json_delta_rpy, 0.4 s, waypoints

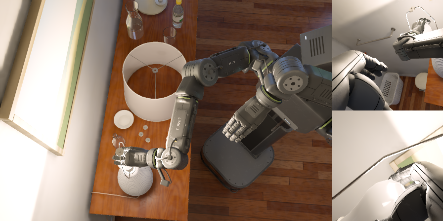R 711 -218 520, 22 -43 -88, 71 -55 45, 57, tips 13 7 105, 18 76 105, 3 76 105, -11 70 102, -23 72 92. L 409 -45 761, 0 0 -100, -100 0 0, 81, tips 13 10 103, 18 -89 104, 3 -89 105, -11 -90 102, -24 -88 86. Camera 743 23 1554, -24 -27 -93, -76 65 1

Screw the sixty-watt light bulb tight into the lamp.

{"right": {"position": {"x": 0.7, "y": 1.4, "z": 0.0}, "rotation": {"roll": 0.1, "pitch": -0.3, "yaw": -9.3}, "grip": 0.70, "thumb": {"thumb_x": 0.2, "thumb_y": -0.8, "thumb_z": 0.0}, "index": {"index_x": -0.1, "index_y": 1.4, "index_z": -0.1}, "middle": {"middle_x": 0.1, "middle_y": 1.2, "middle_z": 0.0}, "ring": {"ring_x": 0.0, "ring_y": 0.9, "ring_z": 0.0}, "little": {"little_x": -0.1, "little_y": 0.0, "little_z": 0.0}}, "left": {"position": {"x": 0.1, "y": 1.5, "z": -0.1}, "rotation": {"roll": -0.1, "pitch": -0.1, "yaw": 0.0}}}
